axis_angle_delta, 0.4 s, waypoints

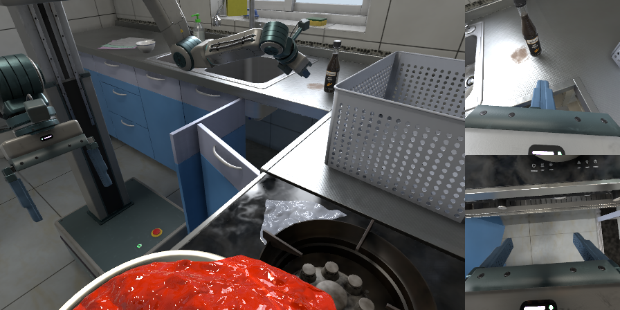R 550 -265 898, 43 -5 -90, 0 -100 5, 110. L 594 488 919, 13 75 -64, 91 -34 -22, 0. Camera 1012 -362 1222, -55 62 -56, 76 64 -4

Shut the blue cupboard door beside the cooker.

right position: 0.0 0.0 0.0
left position: -3.2 -11.8 -2.0; rotation: -0.28 0.17 -0.95 30.0
